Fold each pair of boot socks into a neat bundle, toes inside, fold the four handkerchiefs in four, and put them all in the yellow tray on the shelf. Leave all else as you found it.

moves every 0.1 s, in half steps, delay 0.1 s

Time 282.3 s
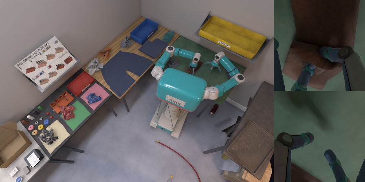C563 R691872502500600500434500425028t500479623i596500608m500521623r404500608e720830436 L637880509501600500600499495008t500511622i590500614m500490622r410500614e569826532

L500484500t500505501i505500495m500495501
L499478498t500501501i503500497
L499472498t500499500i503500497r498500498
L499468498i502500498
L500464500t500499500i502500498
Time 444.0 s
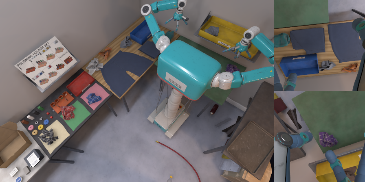C563 R678746445501600500536500593032t500477623i594500610m500523623r404500609e711710383 L573743535492600501494500400120t500567623i596500608m500433623r404500608e510713547

L530500485497536495500e523494506
L530500485497536495500
L530500485498534496500
R499498498 L531500486498534496500
L531500486498536496500e529500508
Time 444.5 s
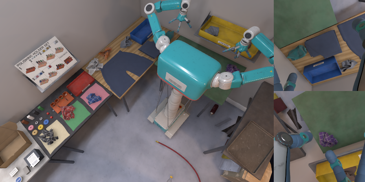C563 R678746445501600500536500593032t500477623i594500610m500523623r404500609e711710383 L581744532495600501465499406120t500567623i596500608m500433623r404500608e517713549

L529500486498534496500e526492503
L529498486497534495500e523492502
L525498487497530495500
L520500490498524496500
L514500493499516498500
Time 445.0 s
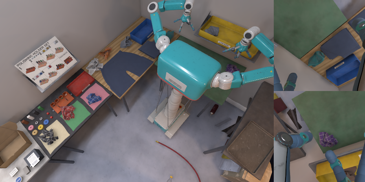C563 R678746445501600500536500593032t500477623i594500610m500523623r404500609e711710383 L590744529499600500436499423120t500567623i596500608m500433623r404500608e524712551

L508498494499510498500
L503498496500506500500
hold
L499498498
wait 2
B499500504
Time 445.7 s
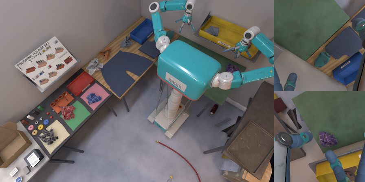C563 R678746445501600500536500593032t500477623i594500610m500523623r404500609e711710383 L592745528499600500431499428120t500567623i596500608m500433623r404500608e527713551

B495500514
B490500529
L493496495 B486500542
B483501553
R497496499500498500500 L496496497 B480503563
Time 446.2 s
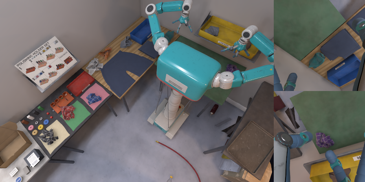C563 R675746448501600500530500595032t500477623i594500610m500523623r404500609e712710388 L583745525499600499436499423120t500567623i596500608m500433623r404500608e517713544

L498498501 B477503575
R499500503 B475504587
R497498499 B475505595
B475507599
R501498502 L500498500 B476508601
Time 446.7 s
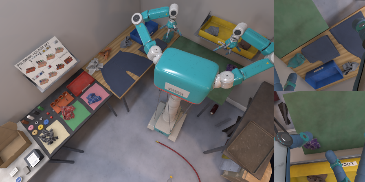C563 R661746456501600500509500600032t500477623i594500610m500523623r404500609e710711405 L555745512500600499453499412120t500567623i596500608m500433623r404500608e487713517

L501498502500498500500 B478510598
L500498500 B480511591
B484513580
B489515568
L502498504 B493516556
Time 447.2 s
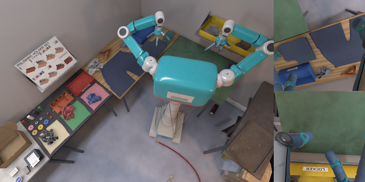C563 R645746463501600500486500599032t500477623i594500610m500523623r404500609e704711426 L529745493500600500475500403120t500567623i596500608m500433623r404500608e461713483

R499498503 L501500506 B498516538
R502498499 L502498504500502500500 B502517523
L503498501 B503518509
B502519502
B502519504
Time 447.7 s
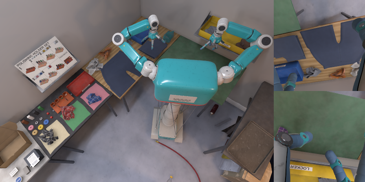C563 R638746470501600500475500597032t500477623i594500610m500523623r404500609e700710438 L519745487500600499485499401120t500567623i596500608m500433623r404500608e453713469

L499496494 B502519508
B502519510
B502519513
B502520514
B502520515
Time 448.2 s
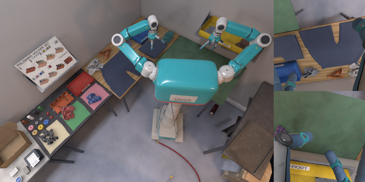C563 R636746472501600500472500596032t500477623i594500610m500523623r404500609e700710441 L517745486500600499488499401120t500567623i596500608m500433623r404500608e452713466

B502521516
B502522516
B502522516
B501523517
B501524517
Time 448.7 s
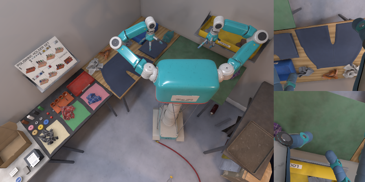C563 R633746476501600500467500594032t500477623i594500610m500523623r404500609e697710449 L513745483500600500494500400120t500567623i596500608m500433623r404500608e448713459

B502524519
B502525517
B501526512
B501526514
B501527516
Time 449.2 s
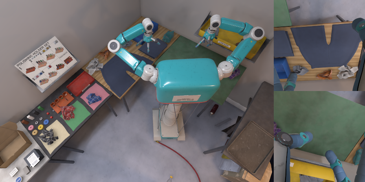C563 R628746480501600500461500592032t500477623i594500610m500523623r404500609e695710457 L508745480500600499499499400120t500567623i596500608m500433623r404500608e446713452

B501528512
B501528511
B501529510
B501529507
B501530506
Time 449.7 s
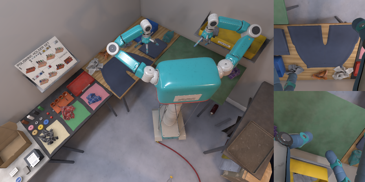C563 R625746483501600500457500590032t500477623i594500610m500523623r404500609e692710464 L505745477500600499504499400120t500567623i596500608m500433623r404500608e444713446

hold
hold
hold
L500498500
hold
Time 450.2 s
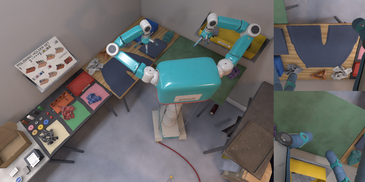C563 R624746483501600500455500590032t500477623i594500610m500523623r404500609e692710465 L504745476500600500506500400120t500567623i596500608m500433623r404500608e443713444

hold
hold
B500500500
hold
hold
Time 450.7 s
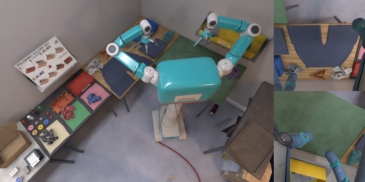C563 R624746483501600500456500590032t500477623i594500610m500523623r404500609e692710465 L504745476500600500505500400120t500567623i596500608m500433623r404500608e443713444

hold
hold
hold
hold
hold
